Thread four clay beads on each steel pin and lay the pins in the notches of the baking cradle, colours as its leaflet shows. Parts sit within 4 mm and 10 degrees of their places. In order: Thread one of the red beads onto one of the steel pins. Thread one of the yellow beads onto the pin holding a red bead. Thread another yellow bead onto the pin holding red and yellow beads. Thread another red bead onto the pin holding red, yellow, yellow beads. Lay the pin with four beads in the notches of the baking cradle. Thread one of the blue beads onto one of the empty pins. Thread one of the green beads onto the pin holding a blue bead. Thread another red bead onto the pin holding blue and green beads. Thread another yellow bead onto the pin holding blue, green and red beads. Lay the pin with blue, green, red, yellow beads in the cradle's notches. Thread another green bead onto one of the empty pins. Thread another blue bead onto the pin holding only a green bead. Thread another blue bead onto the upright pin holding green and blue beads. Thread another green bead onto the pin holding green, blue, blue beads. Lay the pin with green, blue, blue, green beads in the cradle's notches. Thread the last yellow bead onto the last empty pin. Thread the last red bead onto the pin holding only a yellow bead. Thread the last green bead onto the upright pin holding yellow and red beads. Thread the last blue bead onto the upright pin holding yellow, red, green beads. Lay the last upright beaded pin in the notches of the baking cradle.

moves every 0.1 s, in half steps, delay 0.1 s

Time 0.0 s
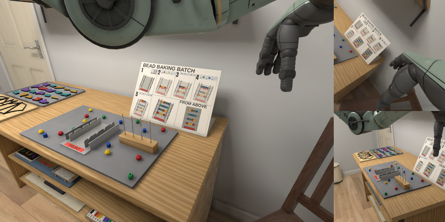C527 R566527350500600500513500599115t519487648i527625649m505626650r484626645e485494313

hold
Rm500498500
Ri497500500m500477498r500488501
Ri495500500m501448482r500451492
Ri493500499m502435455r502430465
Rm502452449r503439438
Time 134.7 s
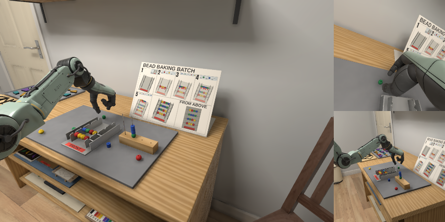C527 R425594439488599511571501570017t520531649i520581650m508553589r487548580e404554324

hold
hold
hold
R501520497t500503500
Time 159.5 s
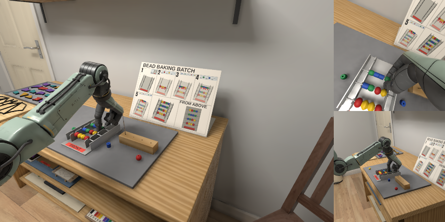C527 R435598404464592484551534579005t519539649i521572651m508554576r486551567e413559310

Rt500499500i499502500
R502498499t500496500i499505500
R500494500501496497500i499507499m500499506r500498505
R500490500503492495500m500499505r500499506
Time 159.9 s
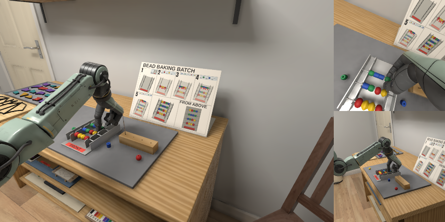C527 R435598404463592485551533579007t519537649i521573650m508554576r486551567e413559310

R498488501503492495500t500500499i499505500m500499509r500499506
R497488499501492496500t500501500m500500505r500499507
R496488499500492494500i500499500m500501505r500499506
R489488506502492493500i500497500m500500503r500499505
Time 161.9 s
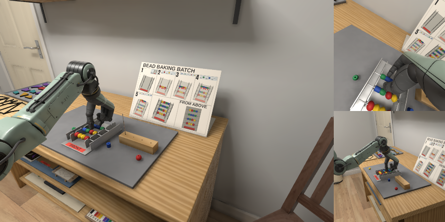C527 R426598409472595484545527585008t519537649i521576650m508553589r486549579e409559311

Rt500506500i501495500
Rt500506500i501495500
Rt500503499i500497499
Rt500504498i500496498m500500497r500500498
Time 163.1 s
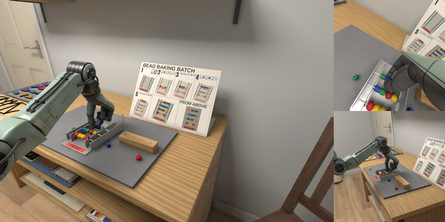C527 R426598409472595484545527585002t519542649i521572650m508553583r486550573e409559311

R504500499
hold
hold
hold
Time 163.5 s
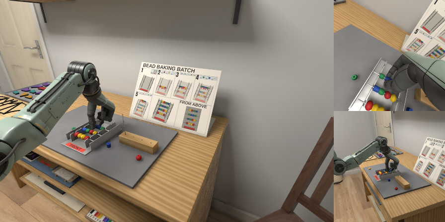C527 R427598409472595484545527585002t519542649i521572650m508553583r486550573e409559311

Rt500502500i500498500
Rt499500500i500499500
Rt500499500i500501500
hold
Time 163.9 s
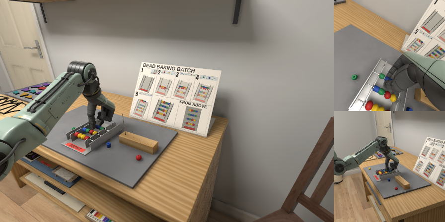C527 R427598409472595484545527585003t519541649i521573650m508553583r486550573e409559311

Rt501499500i500502500
hold
Rt500496500i499504500
Rt500495500i499503500m500500502r500500502
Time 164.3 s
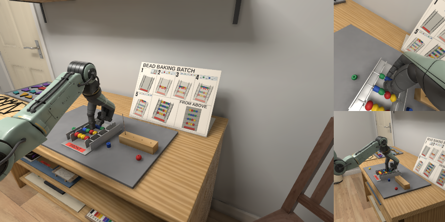C527 R427598409472595484545527585005t520540649i521574650m508553583r486550573e409559311

Ri500502500m500500503r500499504
Rm500499504r500499505
Rm500499504r500499504
Rm500500503
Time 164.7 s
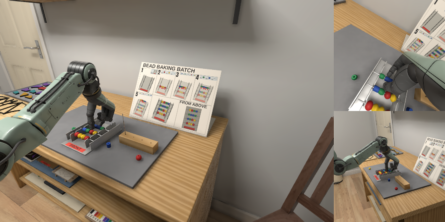C527 R427598409472595484545527585010t519535649i521577650m508552587r486549578e409559311

hold
Rr500500501
Rm500500501
R499488498t500497500i499503500
R499468498t500494500i499506500
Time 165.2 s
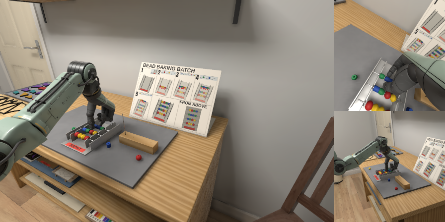C527 R427598409472595484545527585010t519535649i521577650m508552589r486548580e409559311

R496454499t500494500i499506500
R489446499
R466454499504500499500
R430476498507498496500
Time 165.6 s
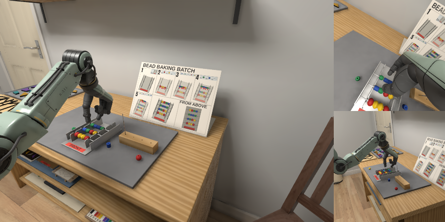C527 R425587409473595485545526585019t519529649i520583650m508552590r486548580e409558312

R408496495509498495500
R403506494511500494500
R403514494511500496500
R405520494511500496500
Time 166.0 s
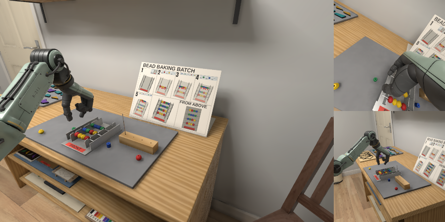C527 R405586408477597492546518587020t519529649i520583650m508552590r486548580e402561307

R405522494511498496500
R403524494513498496500
R406526496513500494500
R410528494511500494500
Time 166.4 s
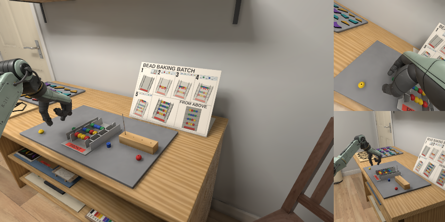C527 R383592407482598501546507589020t519529649i520583650m508552590r486548580e397563298

R420528495509498497500
R437528496506498500500
R459520497504500501500
hold
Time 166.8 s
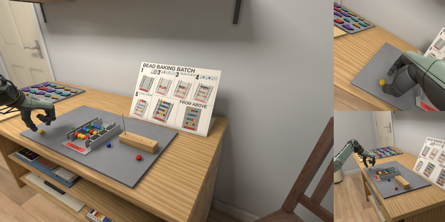C527 R367598406485599507545501589020t519529649i520583650m508552590r486548580e393564295

R497502499
hold
hold
R500518500t500505500i500496500
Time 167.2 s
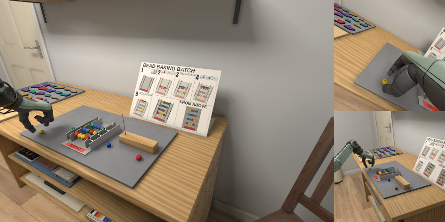C527 R366598406485598508546500589020t519529649i520583650m508552590r486548580e393564294

R500536500t500507500i500494500
R500528500
R500512500t500506500i501494500
Rt500505500i501494500
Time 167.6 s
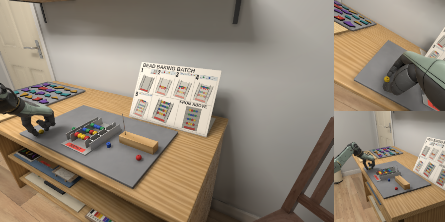C527 R366604406484598508546500589011t519535649i520578650m508552590r486548580e393564293

Rt500505500i501494500
Rt500506500i500494500
Rt500504499i500497499
Rt501507498i501494498m500500497r500500497
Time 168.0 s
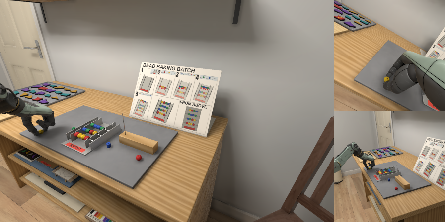C527 R366603406484598508546500589006t519538650i521573651m508552590r486548580e393564293

Rm500499496r500500496
Rt501509497i501492498
Rt501509498m500500496r500500497
Rm500500496r500500497
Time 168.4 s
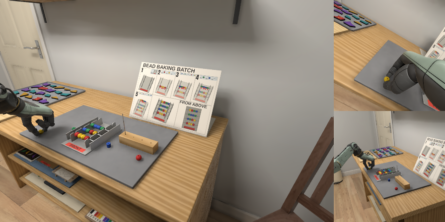C527 R366604406484598508546500589005t519538649i521572650m508552586r486548576e393564293

R500498500
R504492499m500500496r500501497
R522472497t500508498i501493498
R544454494t500506499i501494499m500501498
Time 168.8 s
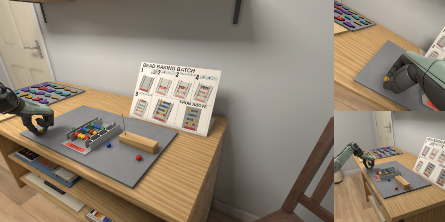C527 R367602406484598508546500589005t519539649i521572651m508552581r486549572e393564293

R564450489m500501500
R580454488m500500501r500500501
R587456488t501507498
R589454487
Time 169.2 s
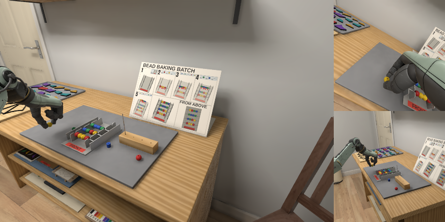C527 R383591404484598508545500589005t519538649i521573651m508553581r486549572e396564291

R588456485
R588458485t501508498i501492498
R589458487i501492497m500501499r500501499
R590458487r500501498
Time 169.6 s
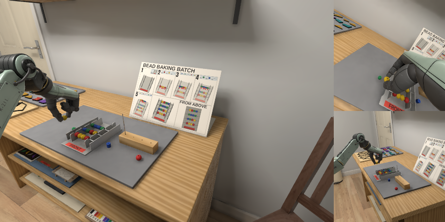C527 R402581400484598508545500589005t519539649i521573651m508552581r486549573e399565290

R590460487m500501498
R590462487
R592462486
R590464487
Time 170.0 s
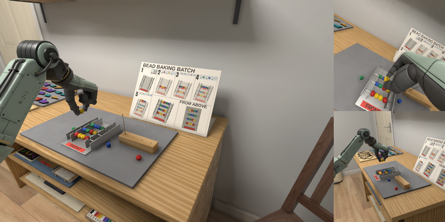C527 R423572397484598508545500589005t519539649i521572650m508554579r486550571e403564293

R590466487
R592468486
R594472485
R597478487
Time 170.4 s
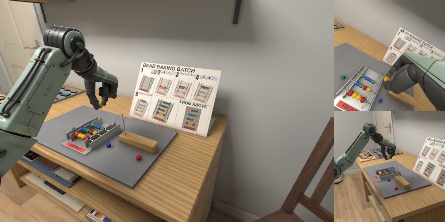C527 R444565394484598508545500589005t519539649i521572650m508554579r486550571e410562299

R597488487
R590504487
R564526489
R536538494
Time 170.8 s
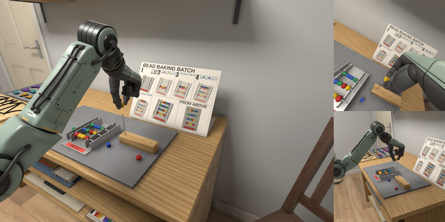C527 R464564391484598508545500589005t519539649i521572650m508554579r486550571e420560304

R514528497
hold
Rt501507498i501493498
Rt502506499i501494499m500499501r500500501
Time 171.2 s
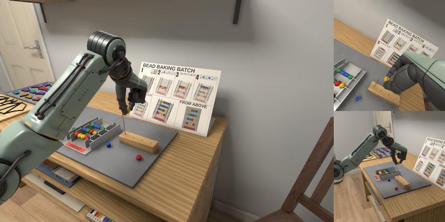C527 R467569390484598508545500589005t519539649i521572650m508554579r486550571e421560302

R496500501m500499502
R483500506r500499502
R472502510t501506498m500500502
R473504509
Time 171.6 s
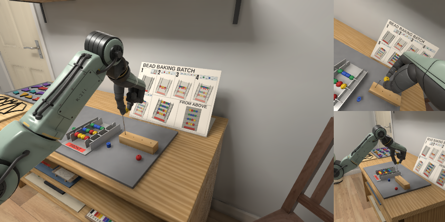C527 R465569391484598508546500589005t520539649i521573651m508553581r486550572e420560302

R481506506
R491508505
R499510503
R500512500
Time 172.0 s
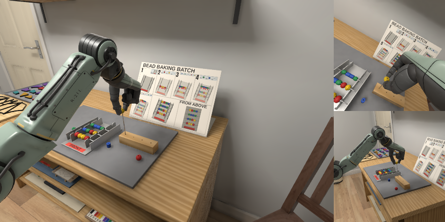C527 R461571393484598508546500589005t520539649i521573651m508553582r486549573e417561301

R499514498
hold
hold
hold
